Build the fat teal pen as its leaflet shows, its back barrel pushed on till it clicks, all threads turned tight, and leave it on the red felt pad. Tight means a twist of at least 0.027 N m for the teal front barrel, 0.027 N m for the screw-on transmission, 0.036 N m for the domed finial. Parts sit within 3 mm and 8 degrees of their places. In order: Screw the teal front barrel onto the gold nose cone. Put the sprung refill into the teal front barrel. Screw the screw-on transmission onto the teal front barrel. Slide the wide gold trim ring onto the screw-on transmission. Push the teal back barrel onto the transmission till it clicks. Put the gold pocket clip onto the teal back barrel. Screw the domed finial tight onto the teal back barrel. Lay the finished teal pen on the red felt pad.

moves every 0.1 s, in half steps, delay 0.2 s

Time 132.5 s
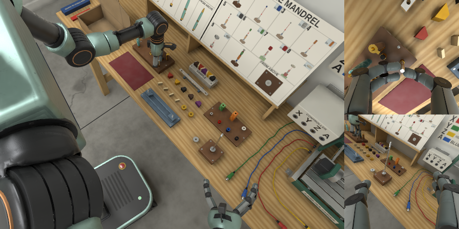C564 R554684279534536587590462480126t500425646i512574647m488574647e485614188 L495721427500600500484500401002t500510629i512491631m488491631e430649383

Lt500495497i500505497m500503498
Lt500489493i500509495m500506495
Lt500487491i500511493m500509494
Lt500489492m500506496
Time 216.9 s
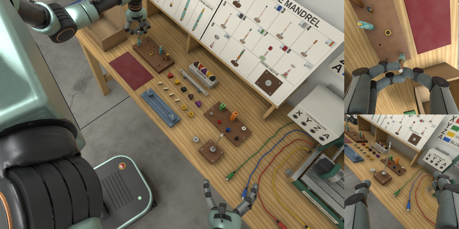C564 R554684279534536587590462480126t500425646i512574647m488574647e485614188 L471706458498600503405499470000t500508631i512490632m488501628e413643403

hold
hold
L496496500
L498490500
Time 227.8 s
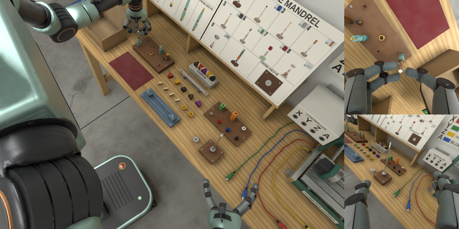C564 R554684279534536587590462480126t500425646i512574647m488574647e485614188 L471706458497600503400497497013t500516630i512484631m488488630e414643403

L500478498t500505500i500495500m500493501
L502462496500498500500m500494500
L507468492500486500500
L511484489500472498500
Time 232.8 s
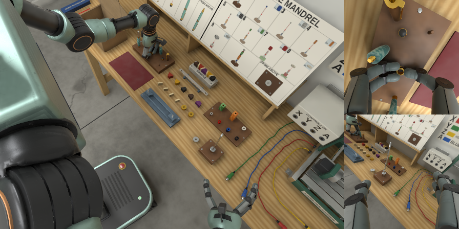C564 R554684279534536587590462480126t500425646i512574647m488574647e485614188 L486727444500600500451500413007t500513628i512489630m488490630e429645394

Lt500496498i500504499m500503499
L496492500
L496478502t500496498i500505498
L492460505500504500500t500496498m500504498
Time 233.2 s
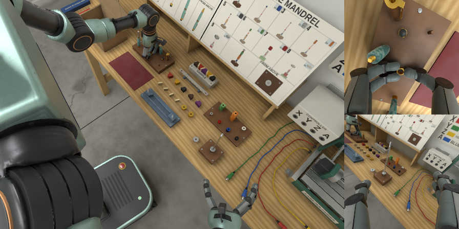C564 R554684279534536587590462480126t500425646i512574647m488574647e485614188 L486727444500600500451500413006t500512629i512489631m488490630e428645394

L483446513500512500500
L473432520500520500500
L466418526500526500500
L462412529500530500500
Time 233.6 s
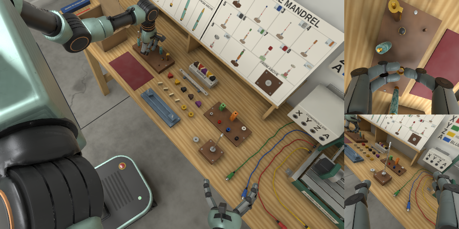C564 R554684279534536587590462480126t500425646i512574647m488574647e485614188 L483716447500600500444500417006t500512629i512489631m488490630e423646395

L460418531500532500500
L460440529498528502500
L462472527498518502500
L472490522500510500500
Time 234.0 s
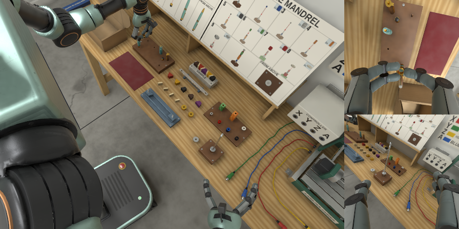C564 R554684279534536587590462480126t500425646i512574647m488574647e485614188 L476701452500600501429501429006t500512629i512489631m488490630e414644402

hold
L496498502
hold
hold
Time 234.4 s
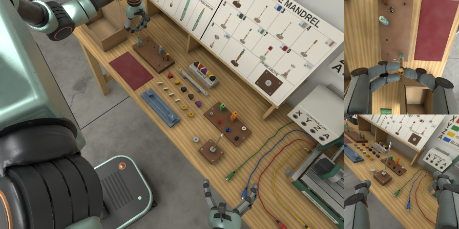C564 R554684279534536587590462480126t500425646i512574647m488574647e485614188 L472699456500600500425500434006t500512629i512489631m488490630e411643404

L498510500506500496500
L498520500511500493500
L496522500
L496520500
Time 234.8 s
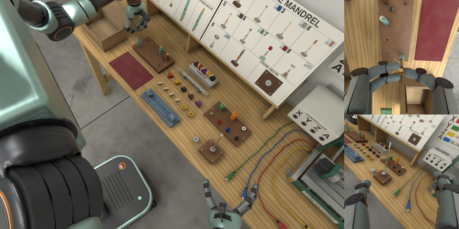C564 R554684279534536587590462480126t500425646i512574647m488574647e485614188 L472701456502600503425503434006t500512629i512489631m488490630e409644403

L498524500
L498528498
L498524500
L496522500502502500500
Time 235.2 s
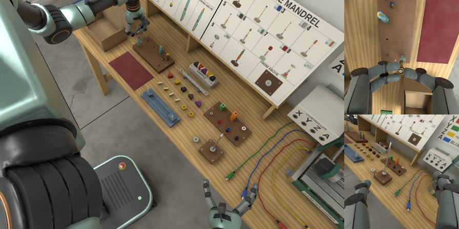C564 R554684279534536587590462480126t500425646i512574647m488574647e485614188 L471706456503600505425505434006t500512629i512489631m488490630e410645401

L496516500
L496514498
L498512500
L498512500
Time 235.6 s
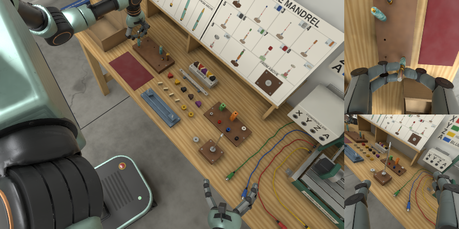C564 R554684279534536587590462480126t500425646i512574647m488574647e485614188 L471710456503600506424506435006t500512629i512489631m488490630e410645400

hold
hold
hold
hold
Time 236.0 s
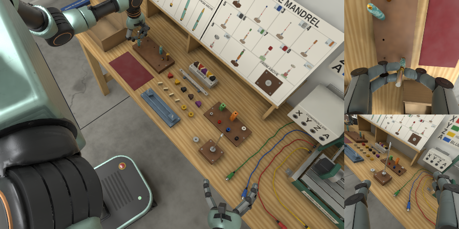C564 R554684279534536587590462480126t500425646i512574647m488574647e485614188 L471712456503600506424506435005t500512628i512489630m488490630e411645400

hold
Lt500497499
hold
Lt500498500i500502499m500502499
Lt500500499i500499500m500499500
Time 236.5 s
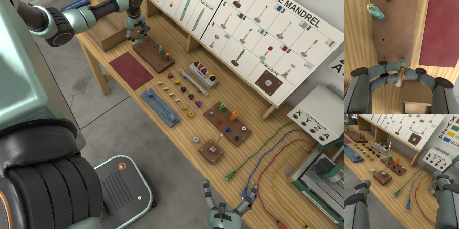C564 R554684279534536587590462480126t500425646i512574647m488574647e485614188 L471712456503600506424506435005t500512629i512489630m488490630e411645400

Lt500502500i500498500m500498500
Lt500503500i500497500m500497500
Lt500504500i500496500m500496500
L498498500t500504500m500496500
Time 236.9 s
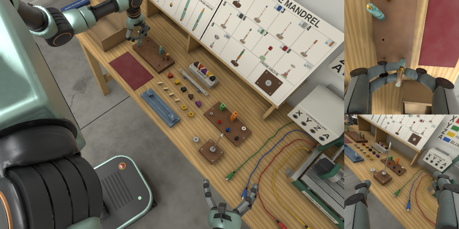C564 R554684279534536587590462480126t500425646i512574647m488574647e485614188 L471712456503600506424506435009t500514629i512487631m488489630e411645400

Lt500502500i500497500m500496500
hold
Lt500500501
hold
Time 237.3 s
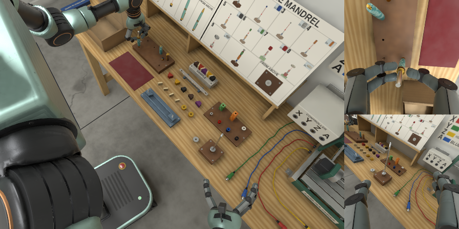C564 R554684279534536587590462480126t500425646i512574647m488574647e485614188 L471712456503600506424506435016t500518629i512484631m488484630e410645400

L498484500t500503500i500497500m500496500
L500462500
L504444498t500503500i500497500
L512436495
L535460484498500502500
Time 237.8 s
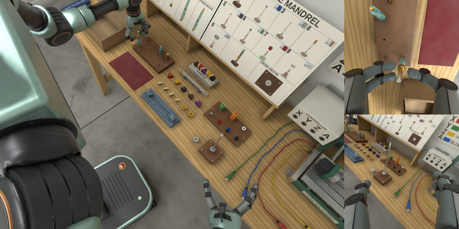C564 R554684279534536587590462480126t500425646i512574647m488574647e485614188 L471708456503600506424506435022t500520629i512481631m488481630e409645401

L568500473494498502500
L591532464494498504500
L593546464496500504500
L580546467496502504500
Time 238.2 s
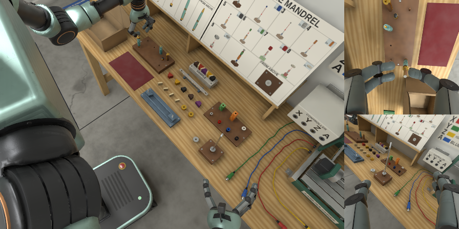C564 R554684279534536587590462480126t500425646i512574647m488574647e485614188 L484704451502600503425503434024t500521629i512480631m488480630e422644399

L558536474496500502500
L533520484
L510508495
hold
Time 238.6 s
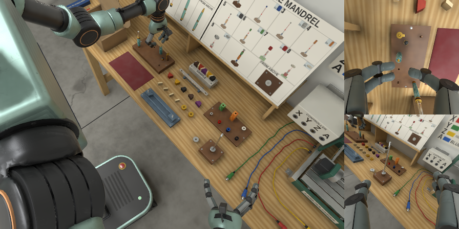C564 R555684279534536587590462480126t500425646i512574647m488574647e485614188 L498712446499600500425499434024t500521629i512480631m488480630e437640396

hold
hold
hold
L496512500t500498500
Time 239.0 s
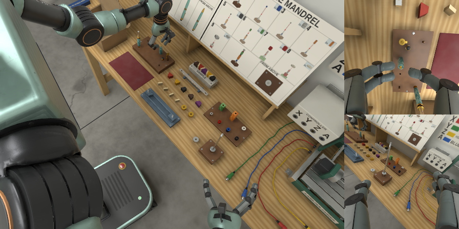C564 R554684279534536587590462480126t500425646i512574647m488574647e485614188 L498712446500600500425500434024t500521629i512480631m488480630e437640396

L496524500t500496499i500502499m500501500
L496528500t500497500i500503500m500503500
L496524500t500498499i500502499m500501499
L496520500t500496499i500503499m500503499
L498516500t500500501i500501501m500501501
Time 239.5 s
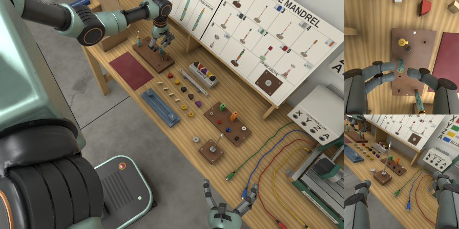C564 R554684279534536587590462480126t500425646i512574647m488574647e485614188 L498717446500600500425500434019t500518629i512482630m488481630e439639396

Lt500501500i500501500m500501500
Lt500502501i500500501m500500501
hold
Lt500497500i500504500m500504500
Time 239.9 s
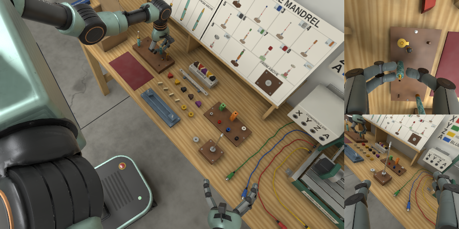C564 R554684279534536587590462480126t500425646i512574647m488574647e485614188 L498720446500600500425500434017t500517629i512483630m488483630e440638397

Lt500495500i500505500m500505500
Li500505500m500505500
Lt500497500i500505500m500505500
Lt500497500
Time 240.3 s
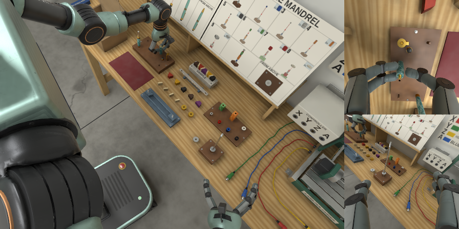C564 R554684279534536587590462480126t500425646i512574647m488574647e485614188 L498720446500600500425500434009t500514629i512487631m488487630e440638397

Lt500498498i500503498m500502498
Lt500496497i500504497m500503498
Lt500497497
Lt500495498i500506497m500504499
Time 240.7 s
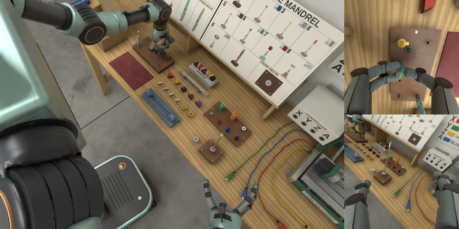C564 R554684279534536587590462480126t500425646i512574647m488574647e485614188 L498720446500600500425500434005t500512628i512489631m488490629e440638397

Lt500496499
Li500505498m500502500
Lt500497499
Lt500498499
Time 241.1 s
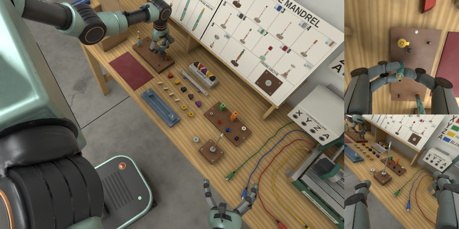C564 R554684279534536587590462480126t500425646i512574647m488574647e485614188 L498720446500600500425500434004t500511629i512489631m488491630e440638397

L498496500m500501500
L498484500t500499499i500504498
L496470500
L488462503
L478460506
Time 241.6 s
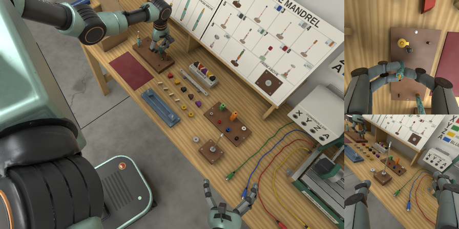C564 R554684279534536587590462480126t500425646i512574647m488574647e485614188 L498717446500600500425500434005t500512629i512489631m488491630e438639396

L463450514
L448438521t500498500
L438428524
L434424526i500504498
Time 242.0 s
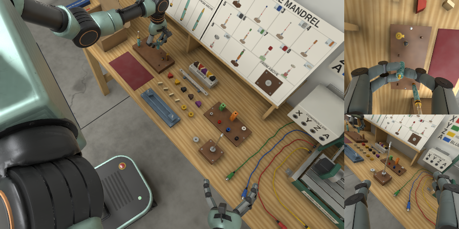C564 R554684279534536587590462480126t500425646i512574647m488574647e485614188 L492709448500600500425500434005t500512629i512490631m488491630e430643397

L436430526t500497499m500502499
L436440524
L445464518
L457484515
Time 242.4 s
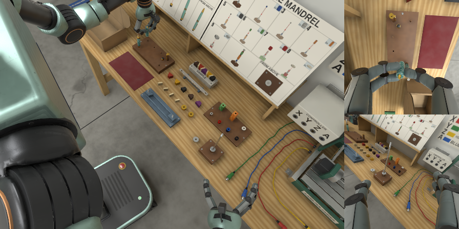C564 R554684279534536587590462480126t500425646i512574647m488574647e485614188 L479694453500600500425500434004t500512629i512489631m488491630e416642403

L475498508t500498500m500501500
Lt500499500
hold
hold
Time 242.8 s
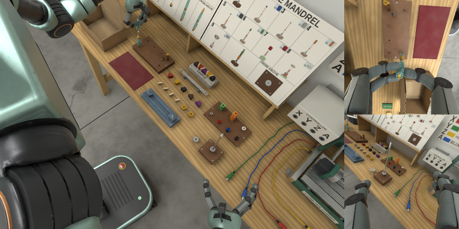C564 R554684279534536587590462480126t500425646i512574647m488574647e485614188 L472691456500600500425500434005t500512629i512489631m488491630e410641406

L498510500502500498500
L496524502504500494500
L496526500
L496518500
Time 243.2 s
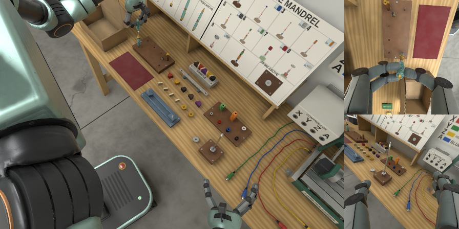C564 R554684279534536587590462480126t500425646i512574647m488574647e485614188 L472694456502600501425502434005t500512630i512490631m488491631e409642405

L498516500
L498516500
L496518498502500498500
L494520498
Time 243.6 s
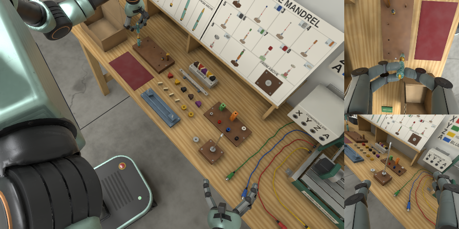C564 R554684279534536587590462480126t500425646i512574647m488574647e485614188 L472697456502600502425503434005t500512630i512490631m488491631e409643404

L492522497502500496500
L492522497
L494518500t500498499
L496520500500500500500t500497499
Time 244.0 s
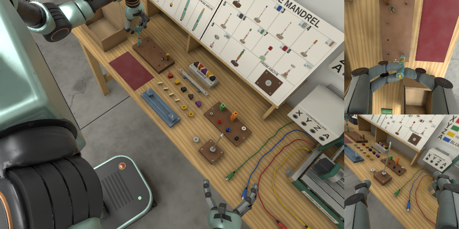C564 R554684279534536587590462480126t500425646i512574647m488574647e485614188 L471701456505600504425506435004t500512629i512490630m488491630e407644403

L496522500
L494522500498506500500t500496498m500503499
L494518500498534502500
L494516500498564504500t500495498i500504499
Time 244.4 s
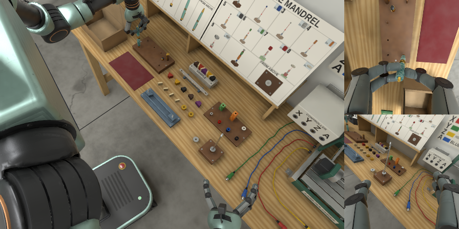C564 R554684278534536587590462480126t500425646i512574647m488574647e485614188 L471702456505600504424507435005t500512629i512491629m488490630e408644403

L494510502498578504500
L494506502498578502500
L494504502498550502500
Li500504499
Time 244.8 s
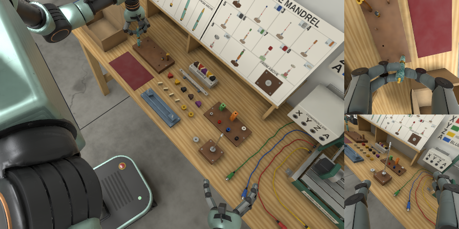C564 R554684279534536587590462480126t500425646i512574647m488574647e485614188 L471704456504600501404504474005t500512629i512490630m488490630e409643403

hold
Lt500496498
Li500503499
L496502500t500497499i500503500
L496500500t500498499i500502500m500502499
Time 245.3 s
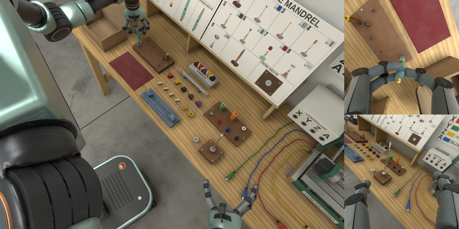C564 R554684279534536587590462480126t500425646i512574647m488574647e485614188 L471704456504600500401504489005t500512629i512490630m488490631e409643404

Lt500499500i500501500m500501500
L498500500t500501500i500499500m500499500
Lt500502500i500498500m500498500
Lt500502500
hold
L498498500500498500500i500499500m500499500
L498490498500484500500
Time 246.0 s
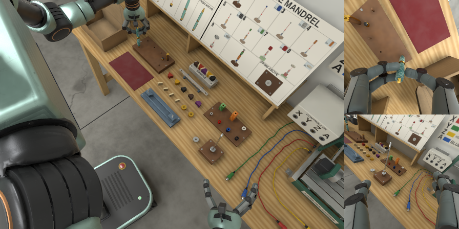C564 R554684279534536587590462480126t500425646i512574647m488574647e485614188 L471704456504600499401504489009t500514629i512489630m488488631e409643404

L498482498500468502500
L498478500502460504500
L498478500502458504500m500499500
L498478500500456504500i500499500
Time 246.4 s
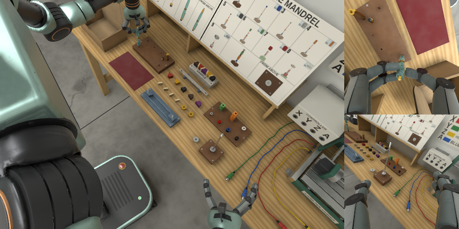C564 R554684279534536587590462480126t500425646i512574647m488574647e485614188 L471702456502600500405502470009t500514629i512488630m488488631e409643404

L498478498500458504500
L500480500500460504500
L498484498500466504500t500496501i500504501m500505500
L498488500500478502500t500495501
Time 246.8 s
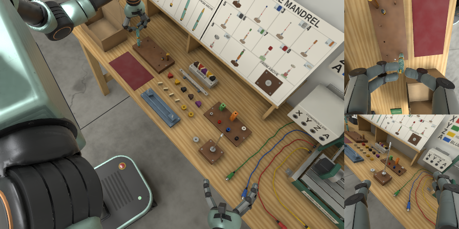C564 R554684279534536587590462480126t500425646i512574647m488574647e485614188 L471697456499600501418500442010t500514629i512487630m488487631e411643404

Lt500495500i500505500m500505499
Lt500496500i500506500m500506500
Lt500496500m500505500
Lt500496500
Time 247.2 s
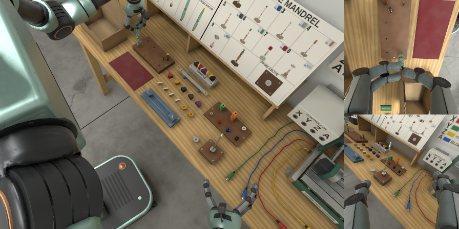C564 R554684279534536587590462480126t500425646i512574647m488574647e485614188 L471696456498600500424499434000t500509630i512492631m488492631e411642405

Lt500497498i500503498m500503498
Lt500493495i500507496m500507496
Lt500488491i500511493m500511493
Lt500492494i500508496m500507496
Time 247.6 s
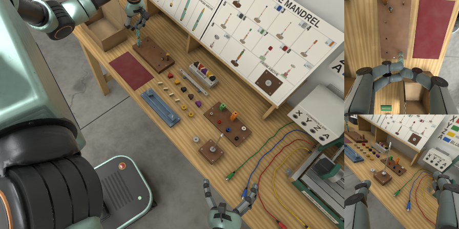C564 R554684279534536587590462480126t500425646i512574647m488574647e485614188 L471696456498600500424499435000t500505629i512496630m488497630e411642405

Lt500498499i500502499m500502499
Lt500501501i500499501m500499501
Lt500501501i500498501m500498501
hold
hold
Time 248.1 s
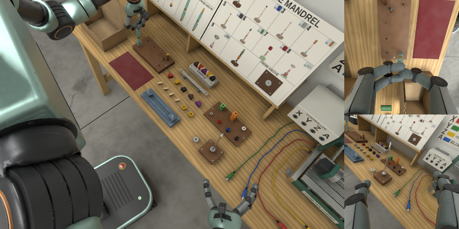C564 R554684279534536587590462480126t500425646i512574647m488574647e485614188 L471696456498600500424499435000t500505629i512497630m488497630e411642405

Li500501500m500501500
Lt500499500
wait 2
L496502500
L496506500t500500499
L496508500t500500499
L496508498
L496508498t500499500
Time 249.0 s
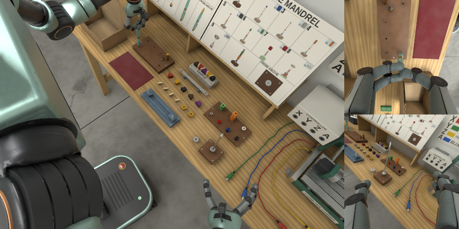C564 R554684279534536587590462480126t500425646i512574647m488574647e485614188 L471697456498600501424499435000t500505629i512497630m488497631e411643404

L496512498t500494497i500505498m500506497
L496514500498500502500t500489493i500509495m500509494
L496516500t500488492i500511494m500510493
Li500509495
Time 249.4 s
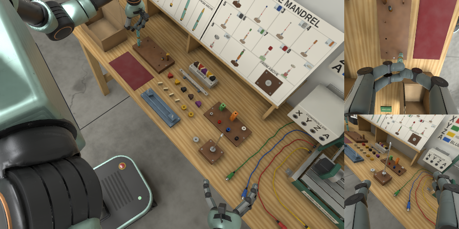C564 R554684279534536587590462480126t500425646i512574647m488574647e485614188 L471698456498600501424499435000t500504628i512498629m488498630e411643404

hold
hold
L496508498
L496510500
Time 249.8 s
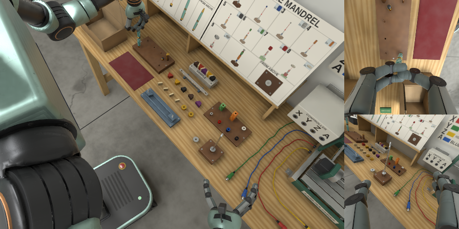C564 R554684279534536587590462480126t500425646i512574647m488574647e485614188 L471699456498600500424498435000t500501625i512501627m488499628e412643404

L496512500
hold
Lt500492496
L496510498
hold
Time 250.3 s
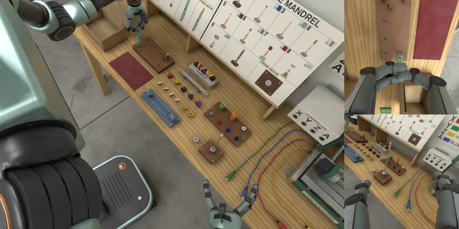C564 R554684279534536587590462480126t500425646i512574647m488574647e485614188 L471699456498600500424499435000t500501625i512501627m488499628e412643404

hold
hold
L496512498
hold
L494512500
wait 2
L496506498
L496498498
L496490500
L498482500i500506496
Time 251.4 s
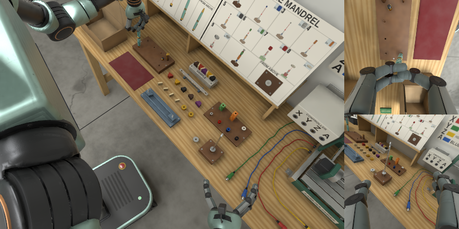C564 R554684279534536587590462480126t500425646i512574647m488574647e485614188 L471699456498600500424498435000t500501625i512501627m488499628e412643404

L502474498500496500500t500497497i500501498m500504497
L504472494500492500500t500506501i500492501m500494500
L511480491500482500500t500513504i500486503m500489502
L515490489500472500500t500513504i500488502m500488502
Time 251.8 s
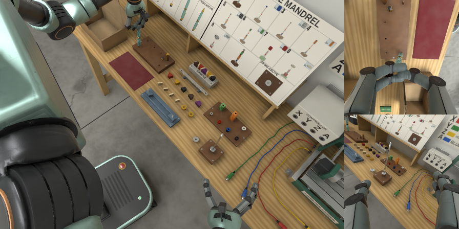C564 R554684279534536587590462480126t500425646i512574647m488574647e485614188 L471696456497600500426498433000t500502626i512500628m488498629e412642405

L519496487500464498500i500491502
L521496485500462498500
L525500482502464500500t500501500m500499500
L525504480502464500500i500499500
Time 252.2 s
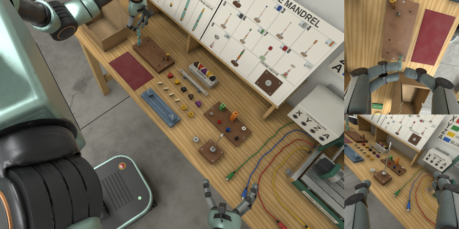C564 R554684279534536587590462480126t500425646i512574647m488574647e485614188 L475694453498600499441498419010t500515630i512488630m488487631e415643403

L519506483500464500500i500499500
L513504489500464500500
L511506493500464500500
L513510491500462498500
